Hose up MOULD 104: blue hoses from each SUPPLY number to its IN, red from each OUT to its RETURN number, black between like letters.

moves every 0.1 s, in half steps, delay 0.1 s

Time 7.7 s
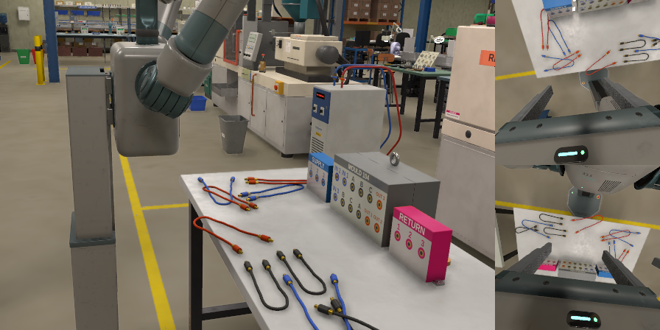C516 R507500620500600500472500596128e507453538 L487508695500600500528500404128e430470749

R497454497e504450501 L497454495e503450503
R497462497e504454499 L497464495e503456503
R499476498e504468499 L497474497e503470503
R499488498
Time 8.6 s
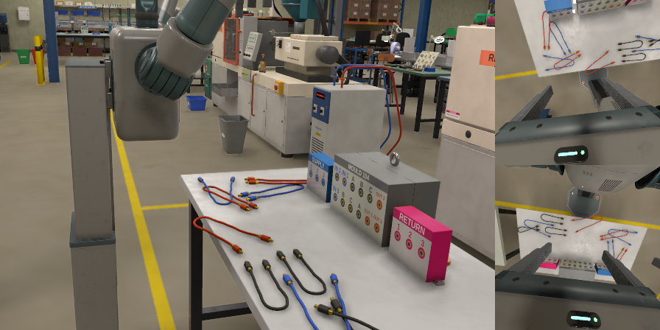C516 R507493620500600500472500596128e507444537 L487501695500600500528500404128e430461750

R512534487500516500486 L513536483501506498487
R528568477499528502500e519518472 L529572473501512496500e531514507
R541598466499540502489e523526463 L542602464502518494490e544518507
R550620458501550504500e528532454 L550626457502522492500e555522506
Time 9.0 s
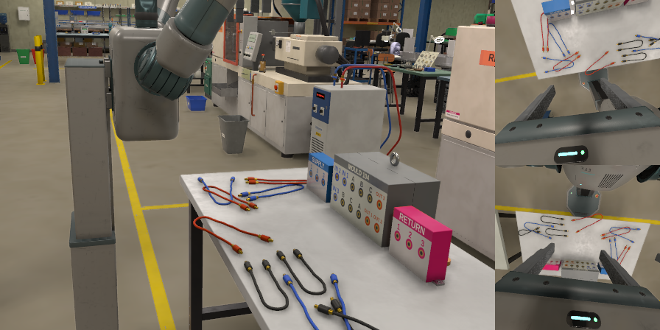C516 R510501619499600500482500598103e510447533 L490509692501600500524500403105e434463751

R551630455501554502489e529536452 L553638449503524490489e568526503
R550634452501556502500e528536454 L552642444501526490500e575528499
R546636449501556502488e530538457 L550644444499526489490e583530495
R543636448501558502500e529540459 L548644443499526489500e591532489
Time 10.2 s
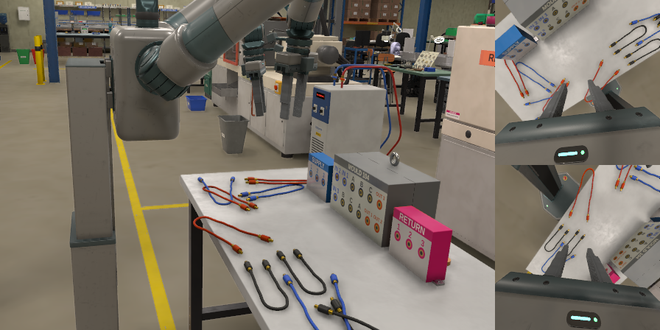C516 R532575590495600505577500563036e529480506 L515587661518598496477500403042e485484738

R508636431502558501495e524646419 L521644429497526491492e611612443
R501634432502558501500e509644421 L517644428497526491500e601624442
R499634433502558501500 L513644427495524488496e590636441
R493634433502558501500 L509646428495524488500e579644446
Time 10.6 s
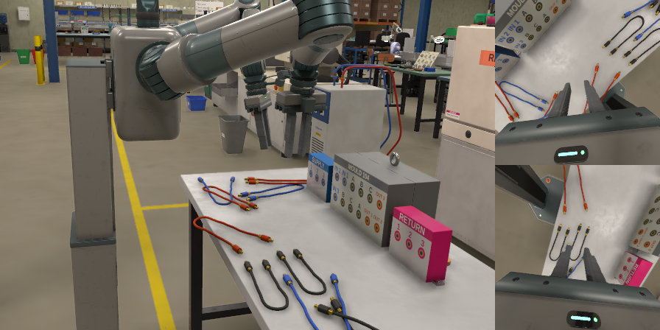C516 R534599578496600509594501533031e531505492 L519612649521597491463500407030e503504728

R491634433502558499500 L505646426495524488500e566650445
R486630435502556499500e464616433 L501646427495526490500e554652445
R484620441502552499500e457626435 L499646427495526490500e540650443
R485596452502542499500 L496640430495524490500
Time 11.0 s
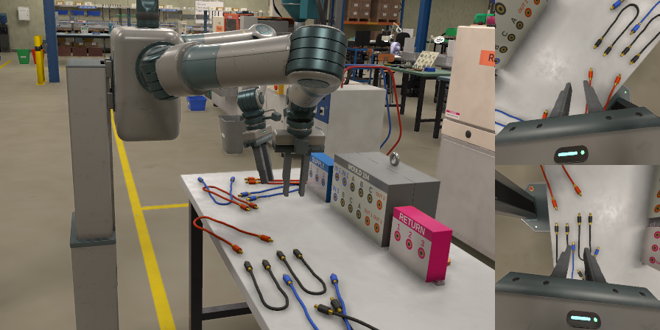C516 R532619568499599511600501504031e526524480 L520634637524596486451500413030e513530718

R488568463501530498500 L495632434495522490500e506658466
R493536481501516498500 L492606450496518493500e494636479
R495514494 L493576467495512494500
L499540483497506495500
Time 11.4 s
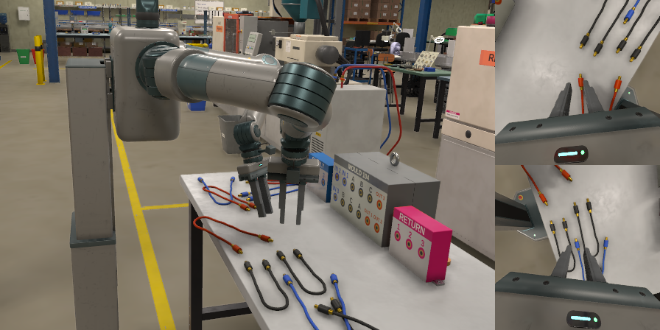C516 R531631562501599512599500487031e522532476 L518656626526594480440500420030e514553713

L500518494
L499504498
hold
hold
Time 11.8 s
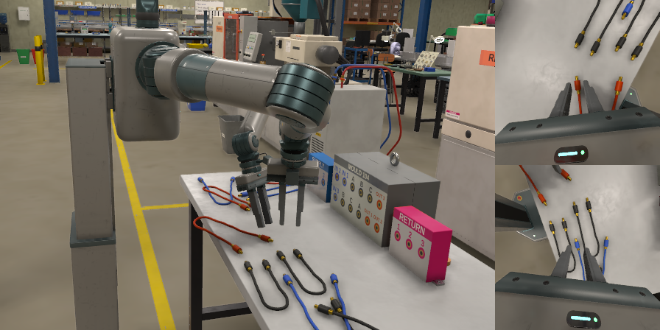C516 R531631562502599512599500487031e521532476 L518660625527594479438500421030e514556712

hold
R497498503
hold
R494498505 L497496503
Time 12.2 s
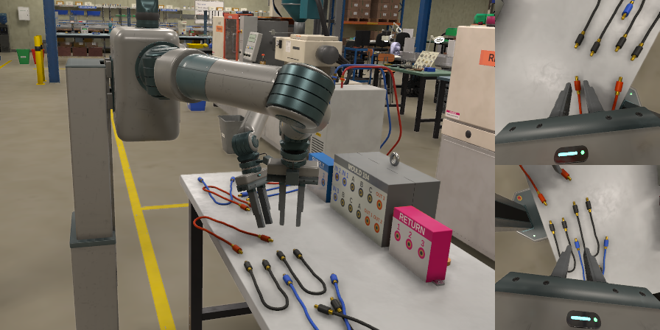C516 R531631562502599512599500487031e521532476 L519660625527594479439500421030e514556712

R494496505
hold
hold
hold
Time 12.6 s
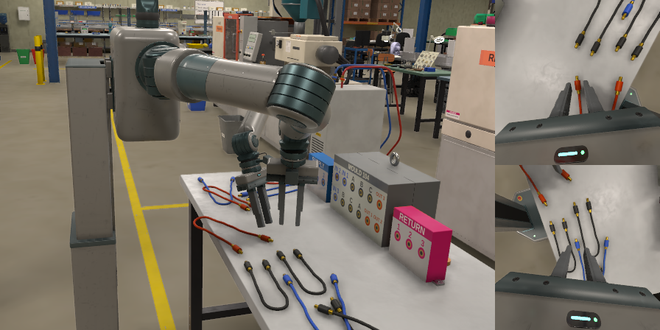C516 R531631562502599512599500487031e522532476 L518659625527594479439500421030e513555712

L498514501500502500500
L499532502e491532503
L499552502e484552504
L499560502500502500500e477566508
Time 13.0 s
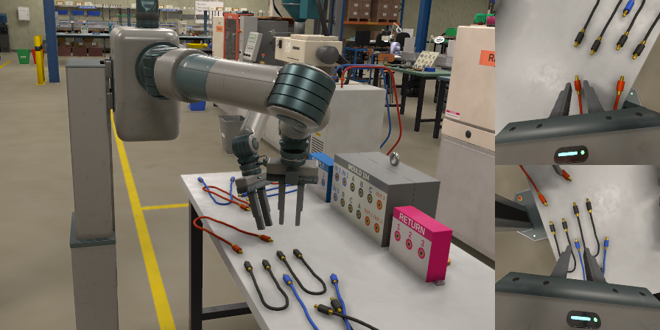C516 R531631562502599512599500487031e522532476 L519665625527594479438500422030e512560713

L499554502e474564509
L498540501e476554510
L497522503e486530506
Le493514502
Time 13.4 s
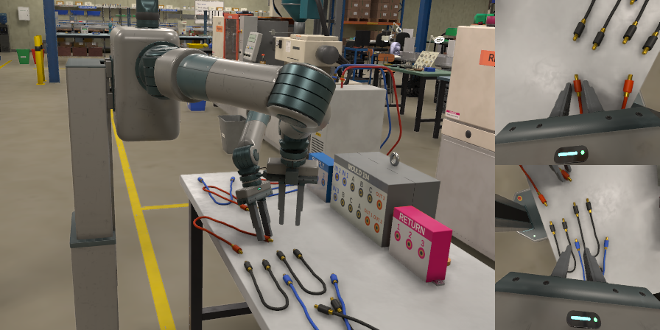C516 R531631562502599512599500487031e522532476 L519672625526594479437500422030e508569714

L498502501
hold
hold
L498500501500500500470
hold
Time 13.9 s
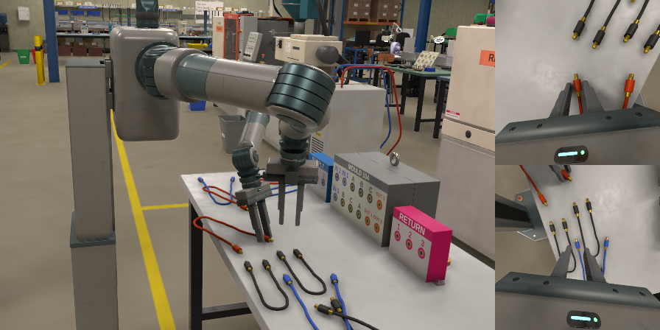C516 R531631562502599512599500487031e522532476 L519672625527594478437500422021e508570715

hold
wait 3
L498488501
L497474503
L502448507
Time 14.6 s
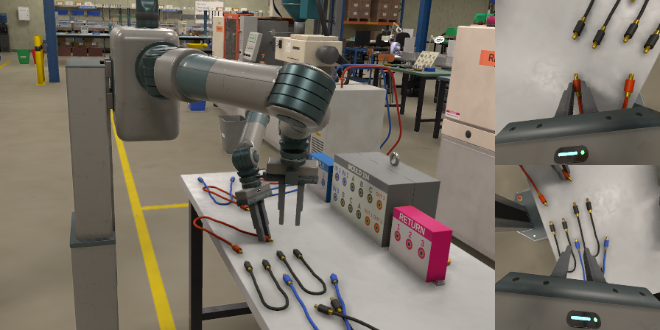C516 R531631562502599512599500487031e522532476 L519671625527594479437500422017e508569715

L507424511
L515398519497498497500
L523378528495496494500
L532366539492494491500
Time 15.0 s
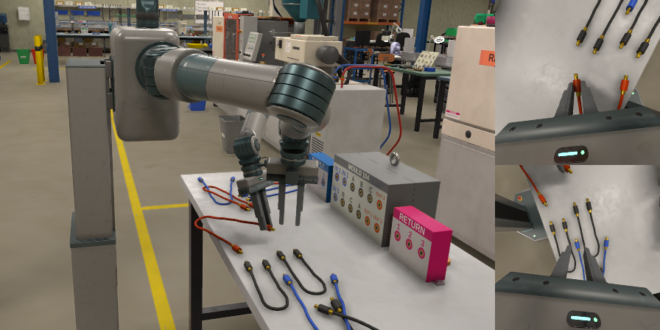C516 R531631562502599512599500487031e522532476 L521658627528594478438500422017e509557720

L539362545493494489500
L544362548491492487500
R497500503 L546364549489492486500e463398568
R493504517 L545364551489490486500
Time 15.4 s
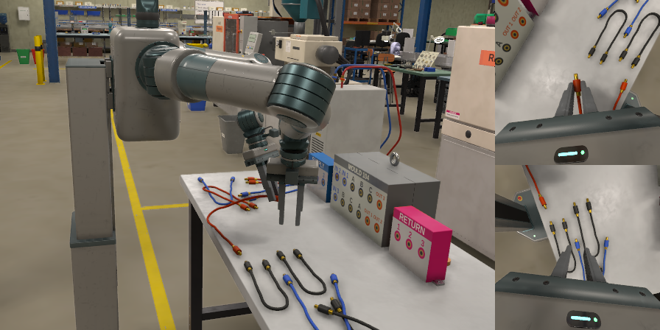C516 R531631562501599512599500487031e522532476 L529632636536590474442500419017e505540732

R487510538502500499500 L547364553490492485500
R477522572504500499500 L548366556492492485500
R467530603506500500500 L552366557492492485500e439404557
R461538626509500498500 L553368560492490485500e434408555
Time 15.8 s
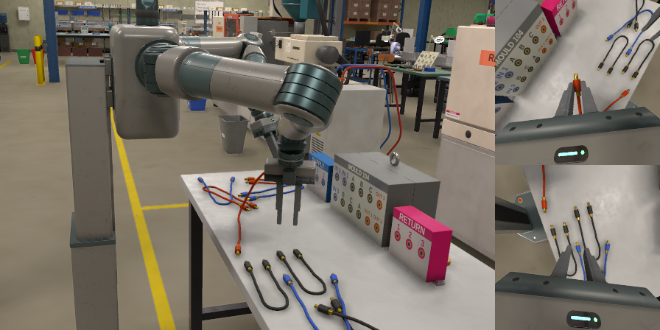C516 R528634572502599514599500487031e531535485 L538608645545585472446501416017e496523743

R457542638509500498500e592560632 L555372560490490485500e428418552
R456542641511500499500e583566643 L557380563491492487500
R456542643511500499500e571570646 L555390562493492488500
R454544643511500499500e557576646 L550410557495494490500
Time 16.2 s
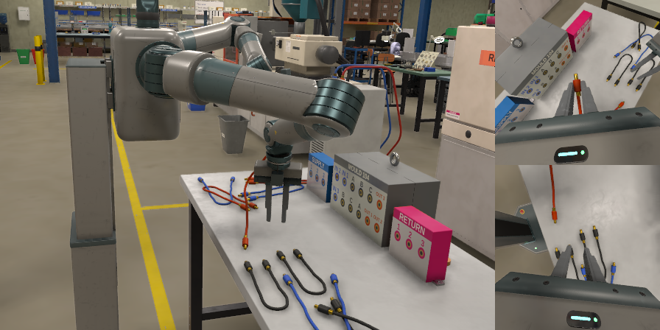C516 R522641593502598518599500487031e546546509 L547590654552580470450500413017e483509752

R454544641511500499500e541582644 L543430546496496493500
R457542638511500499500e528578640 L530454532497498495500
R460538628511500499500e515572625 L518470522
R467530603509500498500e506558600 L507484511
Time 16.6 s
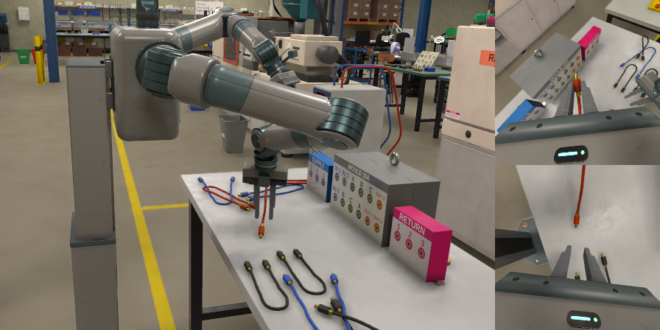C516 R514650620503597524599501487031e552559534 L554578662556577469452500412017e477504755

R477522572507500498500e500540569
R487510538
R494504515
hold
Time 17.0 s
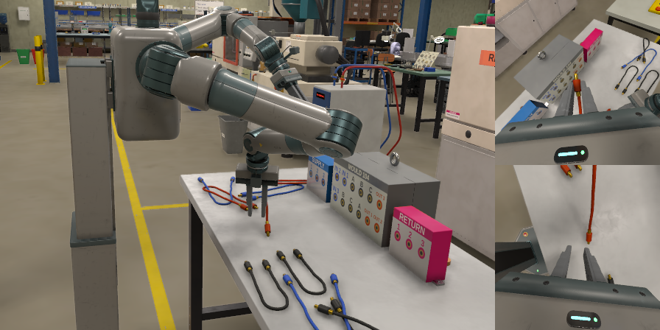C516 R511653630503596526599500487031e552565543 L555577663556577469452500412017e477504756

hold
hold
hold
hold
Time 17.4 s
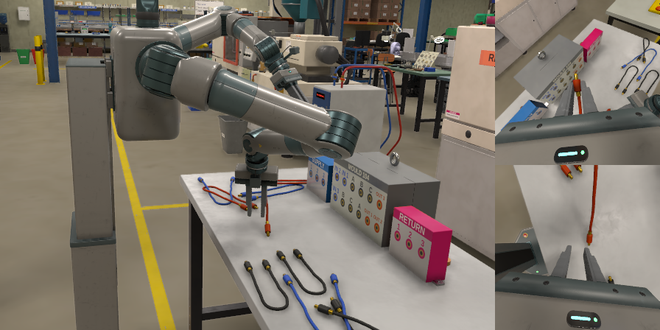C516 R511653630503596527599500487031e552565543 L555577663556577469452500412017e477504756

hold
R499498496 L497498495
R500498494 L498500493
hold
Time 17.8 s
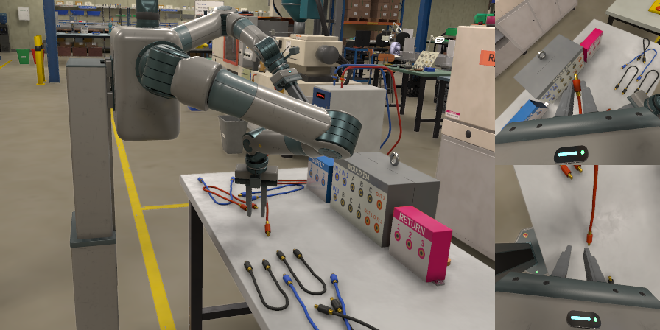C516 R511653630503596527599500487031e552565543 L555578663556577469452500412017e477504755

hold
hold
hold
R510508509500494500500
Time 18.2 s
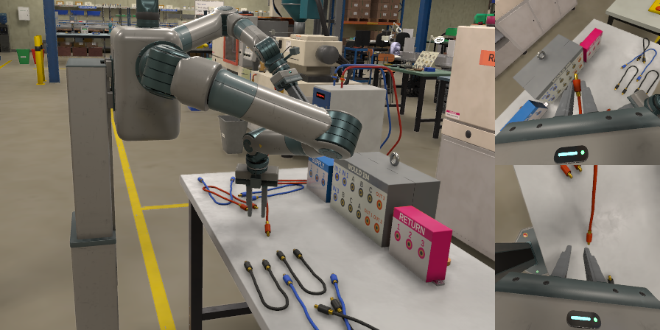C516 R511653629503596527599500487031e552565543 L555578663556577469452500412017e477504755

R525520522502486499500
R544536536502476499500
R552548544502470499500e508486529
R542558542502474501500e504498535
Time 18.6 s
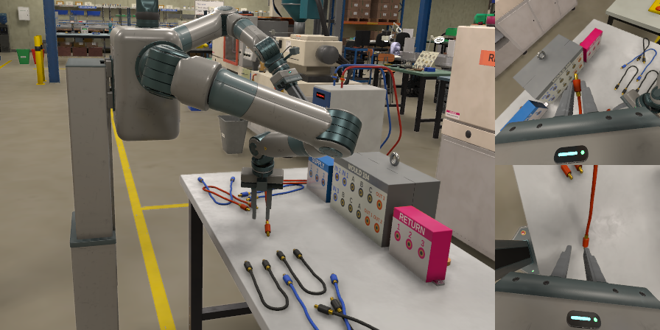C516 R519659636500596528600500501031e553563545 L555578663556577469452500412017e477504755

R525560535502484501500e499516533
R510552524e493528523
R500542513e493526517
R498524506e495518509 L495496496
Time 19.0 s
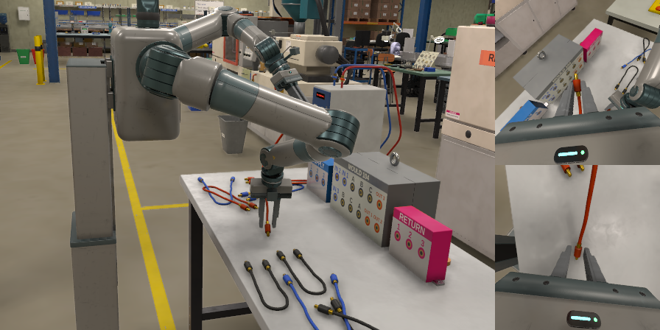C516 R521668640498596528600500506031e552567550 L555578663556577469452500412017e477504755

Re497510503
hold
hold
R499500498
R499500498500500500469
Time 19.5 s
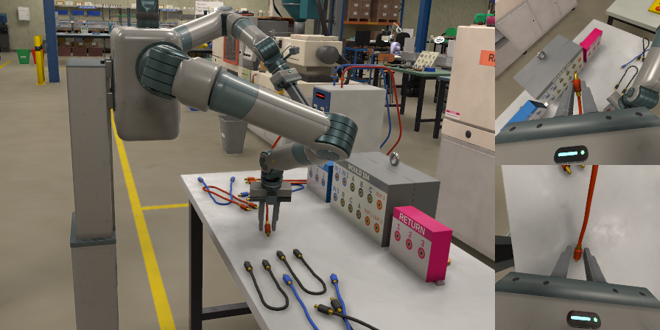C516 R521669640498596528600500506031e552568550 L555578663556577469452500412017e477504755

hold
hold
hold
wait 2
R498488499 L499500498500498500500
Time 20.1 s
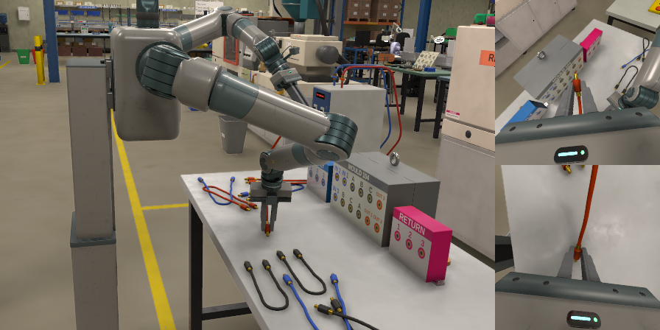C516 R521669640498596528600500506017e552568550 L555578663556577469452500412017e477504755

R499478498500498500500 L499502496
R506458493498494499500 L499504496499498502500
R515440486496488499500e519434499 L499504496
R530416476492478498500 L499504496499498502500
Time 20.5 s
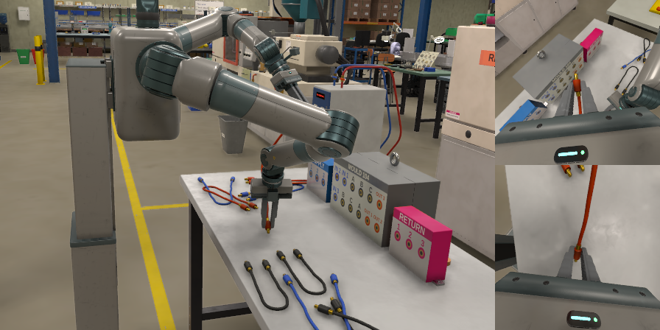C516 R522664639498596527600500509017e553563550 L555578662556577470453500412017e478505755

R543398467488468499500 L499504496
R561384457484456497500 L500502494502498501500
R572376448481448494500 L500502494502498501500
R582374443481442494500 L498504493
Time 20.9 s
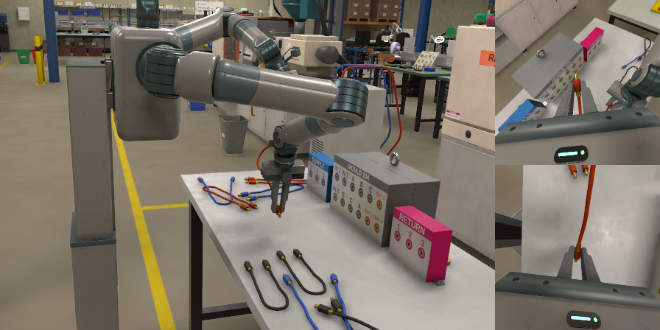C516 R532645633495598519595499532017e557540548 L555579662556577471454500411017e479505754

R585376440479440492500e497368476 L497504495500498500500
R587394438480438490500e492394477 L497504495500498500500
R590420435481436486500e490418478 L500508494501496502500
R595458432482434484500 L507534483503488505500
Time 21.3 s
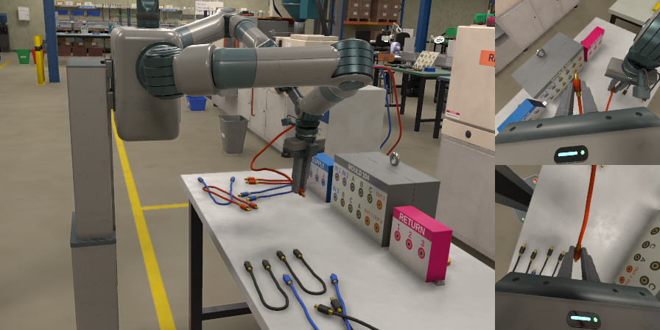C516 R547627622496600506577499564017e556520543 L555581661556578471455500411017e480505753

R598494431482430482500 L518564468503478509500
R603534426483428478500 L529590450507468512500
R608562424486426475500 L537600438506460516500
R611582422489424474500e498562456 L542602427505456518500e619554373
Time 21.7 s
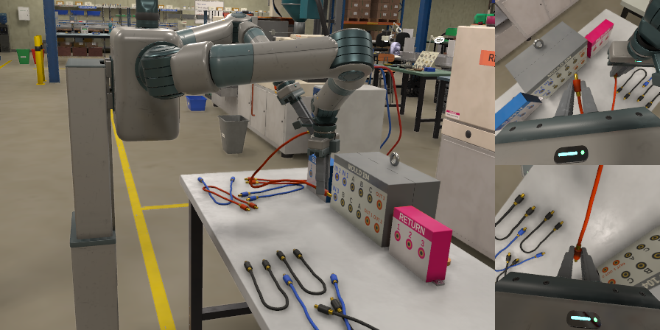C516 R567632609510599496539500592017e555520539 L561596653553583485474499403017e495512741

R608590424493424473500e495576440 L547598420505454518500
R606592425496426472500e489590426 L550594417504452520500
R599588427498428472500 L553594420502450521500
R587578438501436475500e478580427 L553598434500450521500
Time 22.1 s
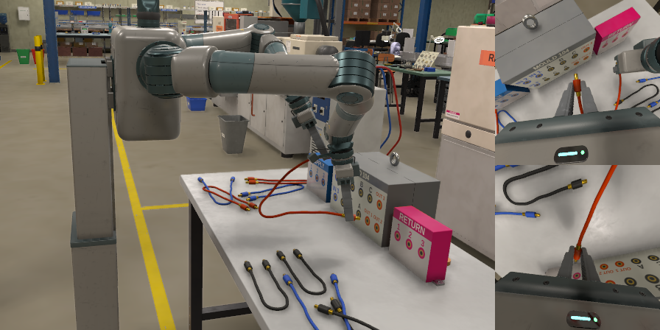C516 R584646597524597500501500600017e554533528 L569612641546589500499500400017e513522717

R574562449502446480500e477570437 L550604450499454518500
R554546464503460484500 L544616471497460516500
R536530477501472488500 L539624489497470512500
R517516491 L536628504496480507500
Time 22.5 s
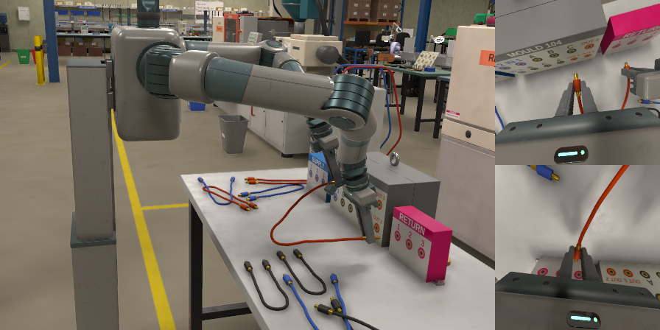C516 R595656589532594509473500596017e551542518 L579634633534594510526501403017e520537699

L536628513497490503500
L539620518
L540606518
L541582516
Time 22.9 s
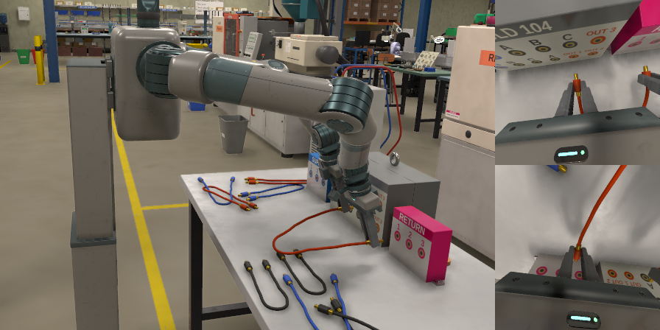C516 R596657589533594509472500596017e550543518 L585653635532594510529500404017e520552692

L537560515
L530534513
L517516511
L510504509
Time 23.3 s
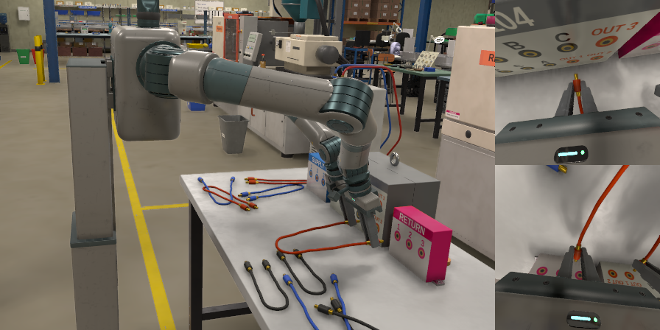C516 R596657589533594510472500596017e550543518 L591661637532594510529500404017e520558689

hold
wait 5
R495496503 L497496503
hold
L497496503
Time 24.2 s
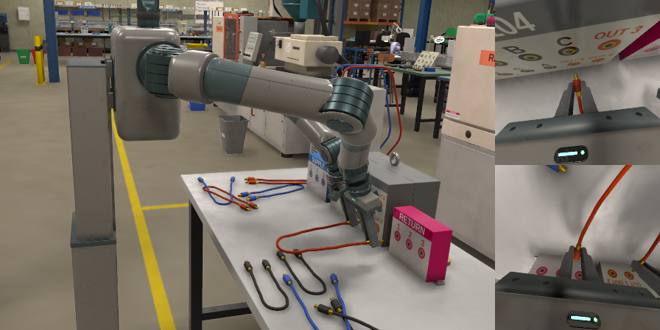C516 R596657589533594510472500596017e550543518 L591661637533594510529500404017e520559689

hold
hold
hold
hold
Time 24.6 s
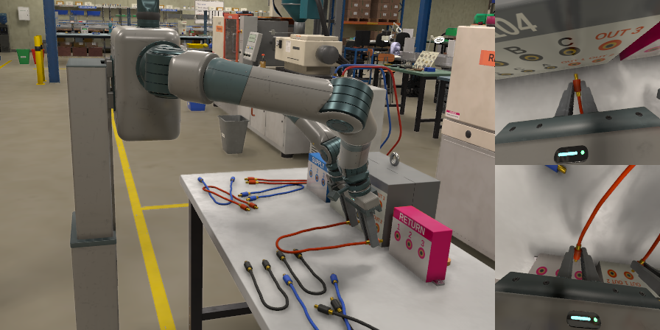C516 R596657589533594510472500596017e550543518 L591661638533594510529500404017e520559689

L511498505501500498500
L522498509501500496500
L526498510
L524498509
